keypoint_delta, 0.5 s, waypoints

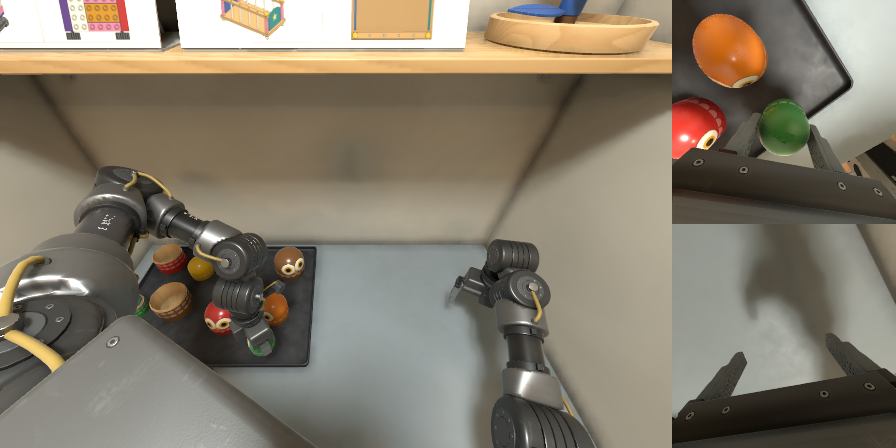R 371 636 355, 0 100 0, 88 0 -48, 110. L -190 656 283, 0 100 0, 59 0 -81, 63. Base. Head 29 43. Camera 738, 0 68 73, 100 0 0

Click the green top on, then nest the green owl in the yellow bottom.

R499500500501501502501501502 L401440530492500508504500492 B500500500 E499500
